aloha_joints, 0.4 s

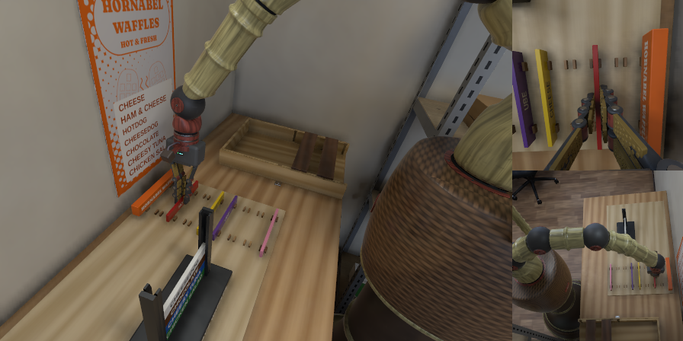R joints -18 54 27 65 12 33 81, 665 238 36, -3 11 -99, 96 29 0, 7. Torso joints 415. Camera 210 656 574, 40 -72 -57, -82 -56 13
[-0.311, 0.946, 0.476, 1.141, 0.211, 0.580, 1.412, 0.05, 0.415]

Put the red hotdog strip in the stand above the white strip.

[-0.344, 0.788, 0.484, 1.257, 0.200, 0.613, 1.458, 0.00, 0.415]
